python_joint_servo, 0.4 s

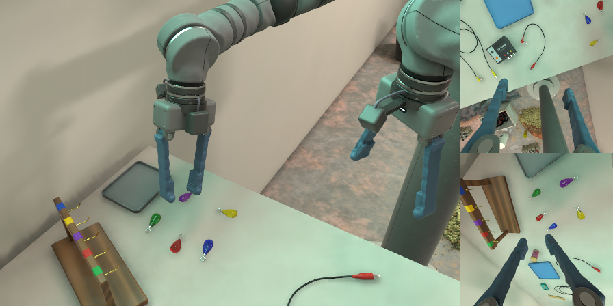R joints 76 5 -64 53 -142 95 87, 718 24 952, 22 28 -93, -93 -24 -29, 40. L joints 93 52 -81 120 -125 122 -151, 440 219 1038, 0 0 -100, 6 -100 0, 124. Camera 853 560 1507, -30 -70 -65, -92 40 -1
right.servo_j([1.322, 0.091, -1.115, 0.927, -2.475, 1.661, 1.518])
right.gripper.move(0.040)
left.servo_j([1.623, 0.912, -1.419, 2.086, -2.183, 2.134, -2.629])
left.gripper.move(0.124)

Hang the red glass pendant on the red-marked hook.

right.servo_j([1.213, 0.017, -1.026, 0.762, -2.494, 1.444, 2.351])
